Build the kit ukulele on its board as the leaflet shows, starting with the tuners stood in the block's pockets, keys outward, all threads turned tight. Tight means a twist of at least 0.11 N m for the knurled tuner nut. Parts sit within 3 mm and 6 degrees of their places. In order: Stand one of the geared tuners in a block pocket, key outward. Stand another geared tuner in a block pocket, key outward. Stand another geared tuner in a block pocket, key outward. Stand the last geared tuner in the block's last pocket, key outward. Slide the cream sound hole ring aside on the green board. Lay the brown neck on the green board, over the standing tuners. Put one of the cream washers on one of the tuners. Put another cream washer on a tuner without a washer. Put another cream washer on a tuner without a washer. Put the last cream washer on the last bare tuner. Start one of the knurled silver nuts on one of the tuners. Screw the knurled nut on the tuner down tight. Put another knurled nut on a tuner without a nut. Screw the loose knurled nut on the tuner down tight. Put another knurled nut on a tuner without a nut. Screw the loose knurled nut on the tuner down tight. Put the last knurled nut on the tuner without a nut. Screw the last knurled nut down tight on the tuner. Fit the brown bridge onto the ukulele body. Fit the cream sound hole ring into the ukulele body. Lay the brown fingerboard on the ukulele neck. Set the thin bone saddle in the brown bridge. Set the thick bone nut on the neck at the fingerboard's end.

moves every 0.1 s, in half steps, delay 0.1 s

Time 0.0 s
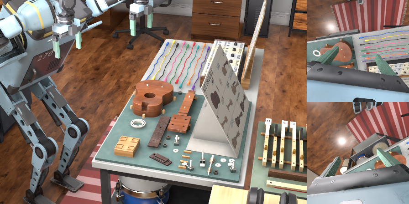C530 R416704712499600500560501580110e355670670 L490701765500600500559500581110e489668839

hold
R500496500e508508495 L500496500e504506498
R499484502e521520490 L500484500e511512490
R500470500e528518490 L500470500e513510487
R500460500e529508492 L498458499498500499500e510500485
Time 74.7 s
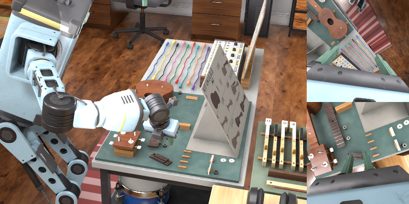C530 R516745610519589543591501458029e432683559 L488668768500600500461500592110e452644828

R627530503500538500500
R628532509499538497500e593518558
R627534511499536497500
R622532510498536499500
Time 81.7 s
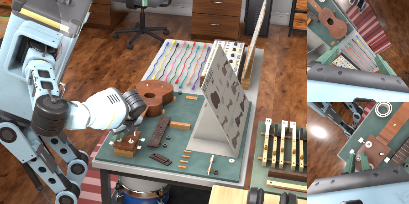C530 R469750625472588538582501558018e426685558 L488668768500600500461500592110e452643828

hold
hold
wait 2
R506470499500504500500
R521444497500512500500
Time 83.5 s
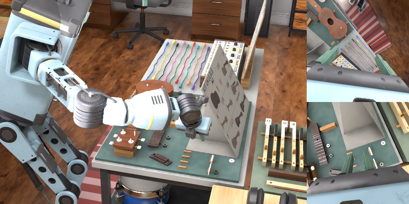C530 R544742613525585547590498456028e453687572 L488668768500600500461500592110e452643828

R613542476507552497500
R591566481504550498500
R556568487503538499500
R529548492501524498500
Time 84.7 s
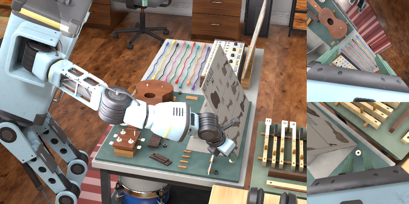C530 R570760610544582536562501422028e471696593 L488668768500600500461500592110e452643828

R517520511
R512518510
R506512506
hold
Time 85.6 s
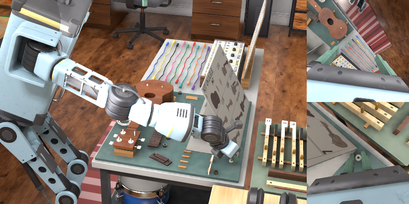C530 R573764612544582536562501422017e475698602 L488668768500600500461500592110e452643828

hold
hold
hold
R495492497
R488482492
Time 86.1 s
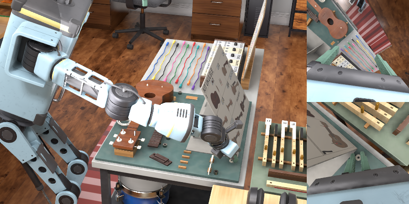C530 R573764612544582536562501422016e475698602 L488668768500600500461500592110e452643828

R480470483
R467466481500498500500
R446466498500488500500
R425468520500478500500
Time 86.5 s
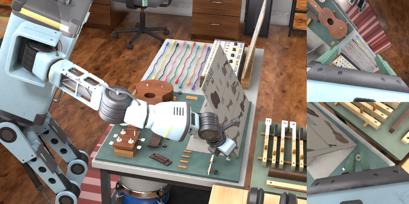C530 R569758609544582536563500422016e470696591 L488668768500600500461500592110e452643828

R408472531500470500500
R391476539502464501500
R378480545502462501500
R375482545502462501500
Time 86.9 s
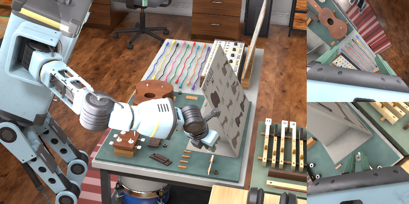C530 R549752614536582544577500436016e456692575 L488668768500600500461500592110e452643828

R374484544502462501500e432480454
R375484543502462501500e437478461
R375482543502462501500
R372482543501460503500
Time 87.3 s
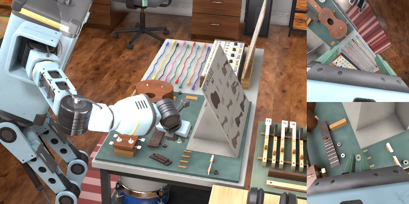C530 R522749623523582552591500459016e440688564 L488668768500600500461500592110e452644828

R375484543499462502500
R380484541500462500500
R397486534502468501500
R428490523502478501500
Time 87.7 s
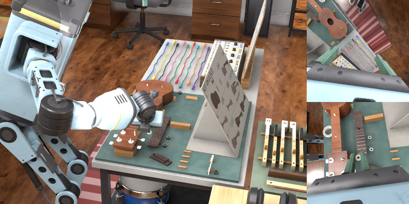C530 R495745632508582556599500486016e428685558 L488668768500600500461500592110e452643828

R458494513502486501500
R484498506
hold
hold
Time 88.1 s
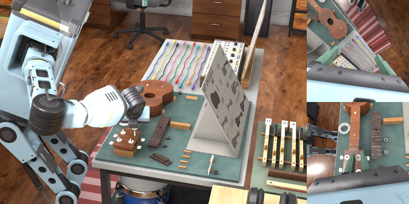C530 R484743635501582557600501497016e424683557 L488668768500600500461500592110e452643828

hold
R500508500
R500514500
R500514500
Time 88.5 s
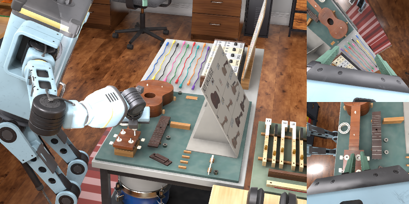C530 R484744635501582557600501497016e424684557 L488668768500600500461500592110e452643828

R501508498
R500506500
R500506500
hold
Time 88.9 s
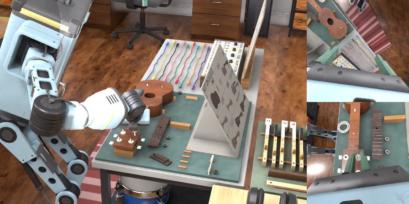C530 R484746635501582558600501497016e424684557 L488668768500600500461500592110e452643828

hold
hold
R500508500
R500514500
R500516500
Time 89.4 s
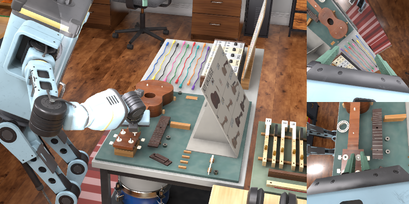C530 R484747635501582558600501497016e424685557 L488668768500600500461500592110e452643828

R500516500
hold
R500504500
hold
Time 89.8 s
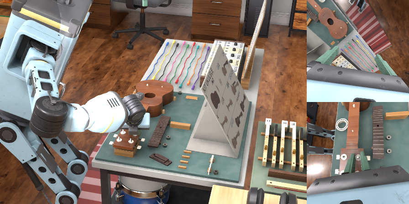C530 R484750635501582558600501497016e425686558 L488668768500600500461500592110e452643828

hold
R500500500498500499512
hold
R500500500500500500500
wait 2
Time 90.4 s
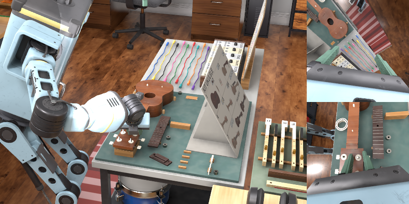C530 R484750635501582557600500497028e425686558 L488668768500600500461500592110e452643828

hold
R502470501499494497500
R507442504495484492500e510478499
R530442512488462485500e547488512
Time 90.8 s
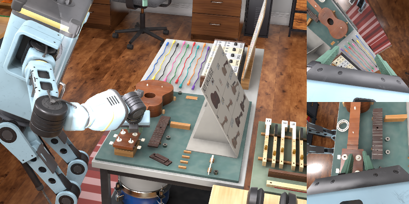C530 R485746635501582557600499500028e425685557 L488668768500600500461500592110e452644828

R557458525480442475500e587506530
R580482535474432474500e614510548
R589504536471432474500e623508563
R585528531468434477500
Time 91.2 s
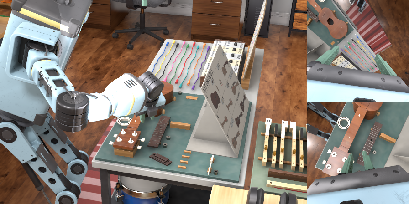C530 R498739641494590542589486543028e441685564 L488668768500600500461500592110e452643828

R578546527462436478500
R562566519458438480500
R546576511459446483500
R527564503470460488500
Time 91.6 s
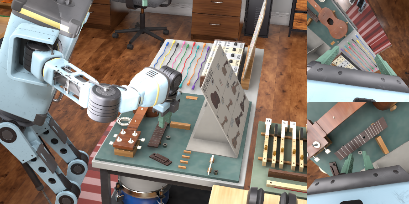C530 R513750646495599513556492582028e463687580 L488668768500600500461500592110e452643828

R514544500479474491500
R507522497
R501506498497498498500
hold
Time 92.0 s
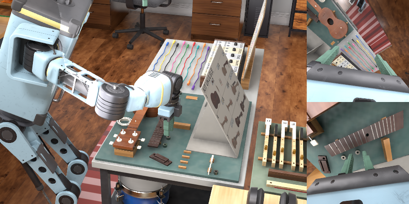C530 R516758646499600500542501591028e469689588 L488668768500600500461500592110e452644828

hold
R499518502
R499534502
R500534500
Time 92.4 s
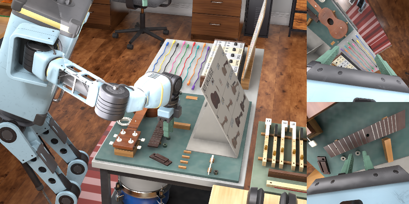C530 R516760646499600499542501591028e469690588 L488668768500600500461500592110e452643828

R501520498
R500510500
R500502500
hold
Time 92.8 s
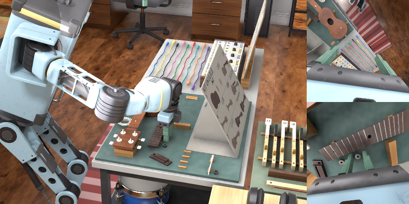C530 R516764646499600499542501591028e469693588 L488668768500600500461500592110e452644828

hold
R500500500500500500472
hold
hold
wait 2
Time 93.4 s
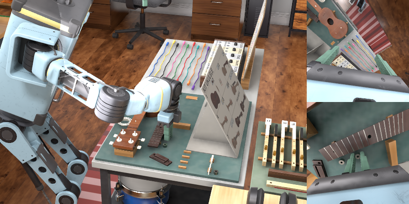C530 R516764646499600499542501591015e469693588 L488668768500600500461500592110e452644828

hold
R497462501500482500500
R489426498500462500500e498456484
R474410493500444500500
R450418489499432502500
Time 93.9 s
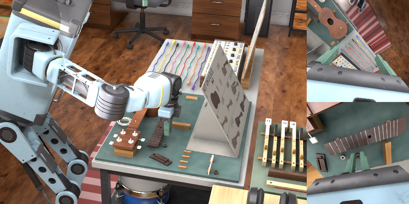C530 R515756646500600500529500596015e468688587 L488668768500600500461500592110e452643828

R425440483499426502500
R409464479500424500500
R398484477502426501500
R397496476501426503500
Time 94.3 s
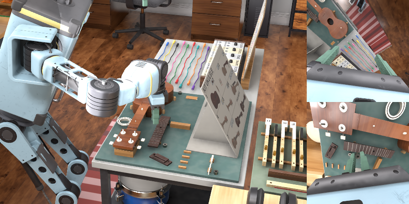C530 R501743642500600499476501597015e461681577 L488668768500600500461500592110e452644828

R400504478499428502500
R406506480499434502500e447494464
R432508484499450502500e460494474
R458510492500468500500
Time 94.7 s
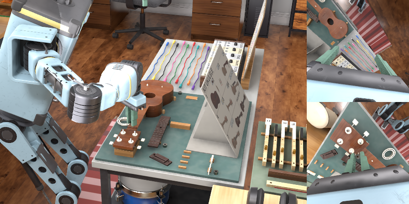C530 R479743637500600499430500572015e448680567 L488668768500600500461500592110e452644828

R481506497500486500500
R494504498
hold
hold
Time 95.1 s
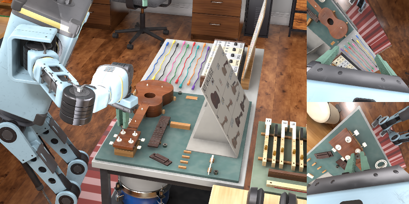C530 R473744636500600499420500560015e445680565 L488668768500600500461500592110e452643828

R500508500
R500514500
R500514500
R502508501
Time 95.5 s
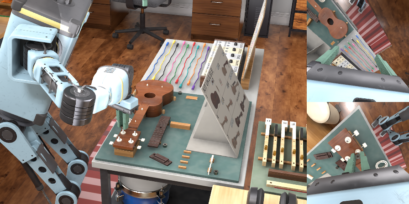C530 R473746636499600499420500561015e445681565 L488668768500600500461500592110e452643828

R502506501
R500506500
hold
hold
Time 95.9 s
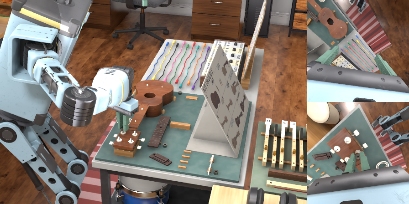C530 R474747636500600499420500561015e445682566 L488668768500600500461500592110e452643828

R500500500500498500500
hold
hold
R500504500
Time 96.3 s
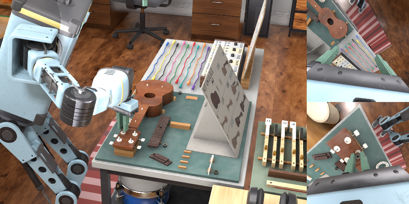C530 R474748636500600499420500560015e445682565 L488668768500600500461500592110e452643828

R500508500
R500512500
R500510500
R500506500
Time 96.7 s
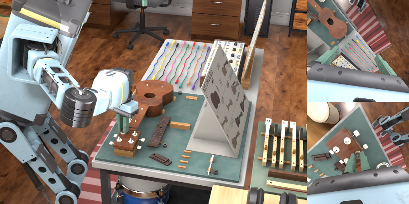C530 R474749636500600499420500560015e445682566 L488668768500600500461500592110e452643828

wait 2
R500504500
R500506500500508500500
R500506500502550501500
R500506500502594501500
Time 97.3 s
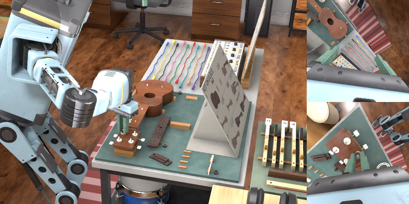C530 R474750636500600499421500562015e445683566 L488668768500600500461500592110e452643828

R500506500500614500500e500506500
R500506500500618500500
R500506500500618500500
R500506500502618501500
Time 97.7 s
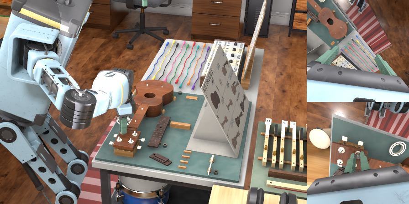C530 R474750636500600499486501599015e445684566 L488668768500600500461500592110e452644828

R500506500502618501500e497504498
R500506500500620500500
R500506500500620500500
R500506500500620500500
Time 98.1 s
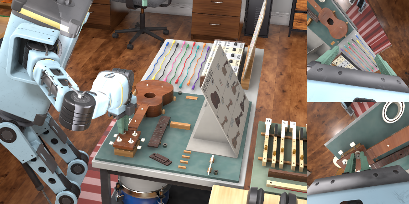C530 R474750636499600499567501575015e445685566 L488668768500600500461500592110e452644828

R500506500500618500500
R500506500500618500500e498506499
R500506500500618500500
R500506500500620500500
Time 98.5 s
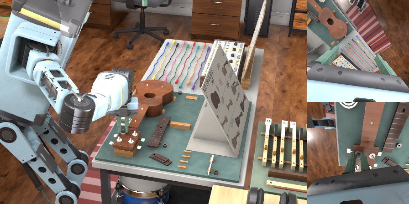C530 R474750636499600499600501497015e444688566 L488668768500600500461500592110e452644828

R501506498500620500500
R501506498500618500500e497506501
R500506500500618500500
R500506500500618500500
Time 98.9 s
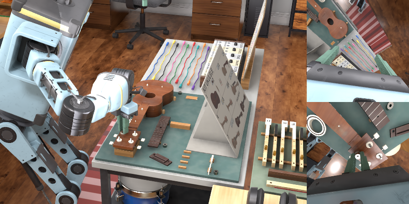C530 R474750636499600499561500421015e444689566 L488668768500600500461500592110e452643828

R500506500500620500500
R500506500500620500500e498508499
R500506500500618500500
R500506500500618500500
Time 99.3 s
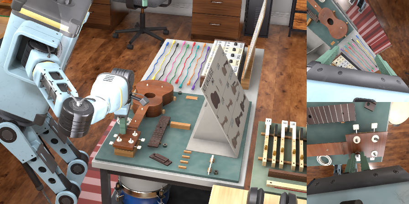C530 R474750636499600499490499401015e443691566 L488668768500600500461500592110e452644828

R500506500500618500500
R500506500502618501500e496506500
R500506500502618501500
R500506500500612500500
